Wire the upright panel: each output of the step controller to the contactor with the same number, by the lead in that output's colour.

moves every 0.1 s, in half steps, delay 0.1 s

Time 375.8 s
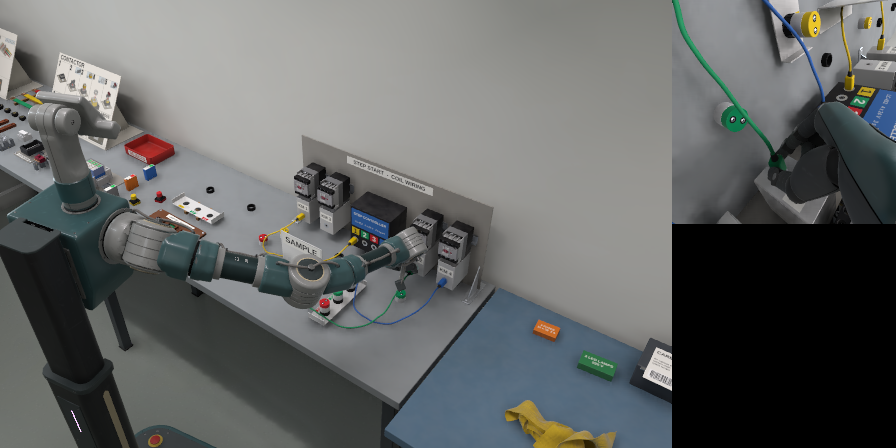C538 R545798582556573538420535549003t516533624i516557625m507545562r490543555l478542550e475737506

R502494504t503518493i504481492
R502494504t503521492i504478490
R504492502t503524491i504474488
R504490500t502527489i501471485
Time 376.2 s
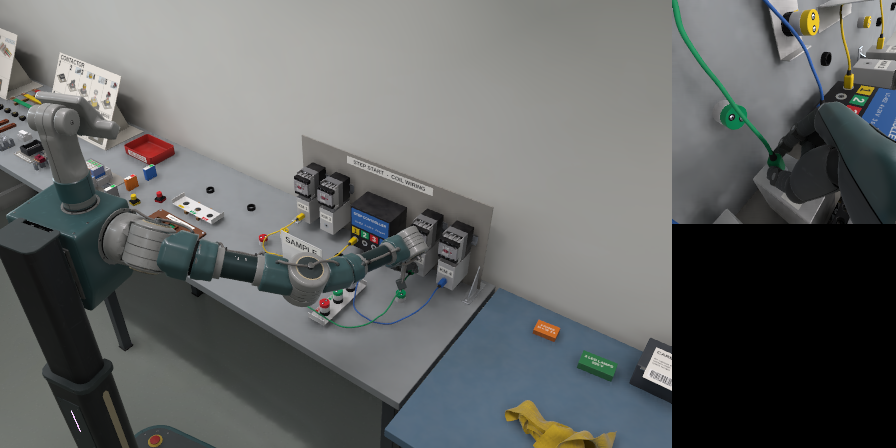C538 R546798583556573538420535549003t517533624i520557626m507545562r490543555l478542550e475737507

R504494502t504530487i504469483
R504496504i505469484
R502498508
R500496510
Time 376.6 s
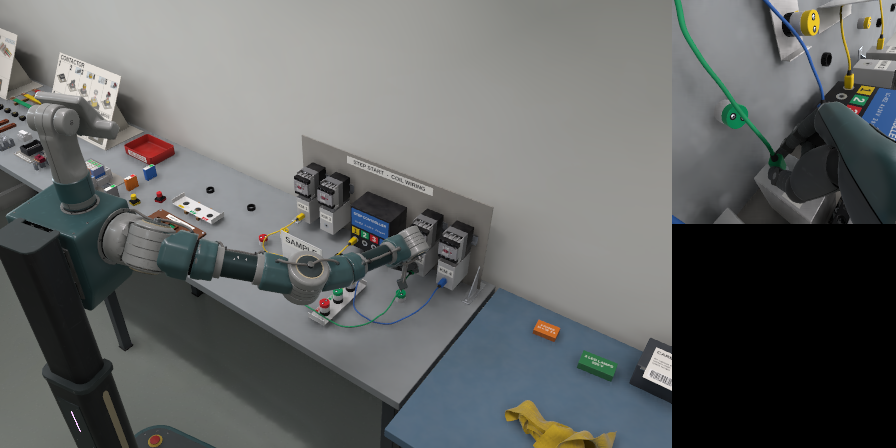C538 R546798582556574538420535549002t516534624i516557625m507545562r490543555l478542550e475737508

R500494510
R500492508
R504492508
R508494504
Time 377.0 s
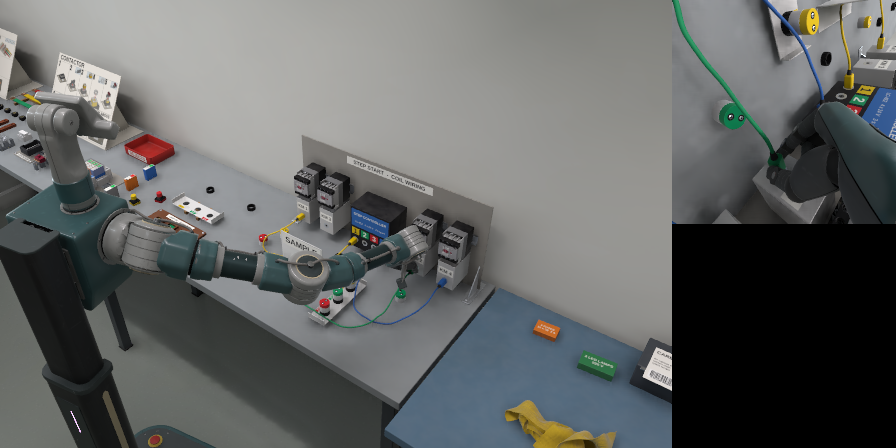C538 R546798583556574538420535549002t518534624i516557625m507545562r490543555l478542550e475737509

R510496502t501529487
R510494500
R506492502
R504490504
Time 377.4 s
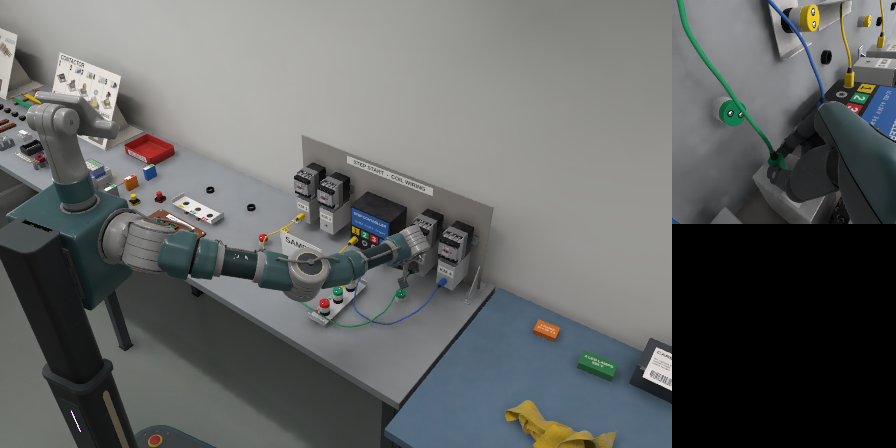C538 R547798583555574538420535549002t518535624i516558626m507545562r490543555l478542550e475737511

R502490508
R500492510
R500496510
R502498508
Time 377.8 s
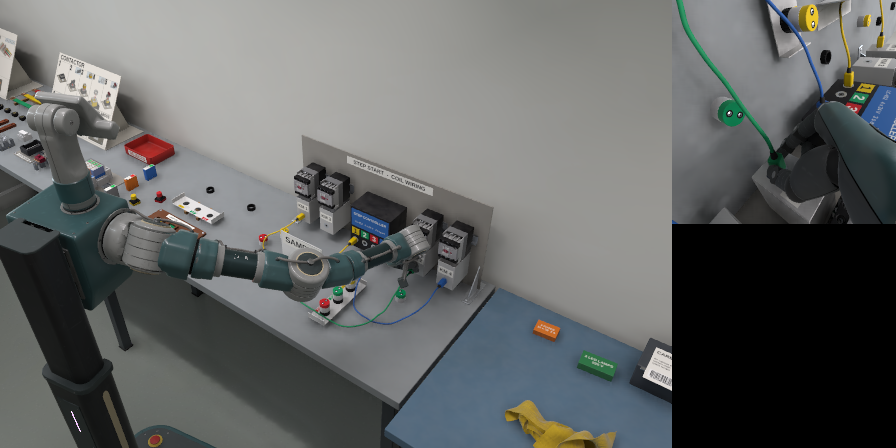C538 R546798584556574538420535549002t518534624i516558626m507545562r490543555l478542550e475737511

R506496508
R506492506
R506492506
Rt500528487i506468483
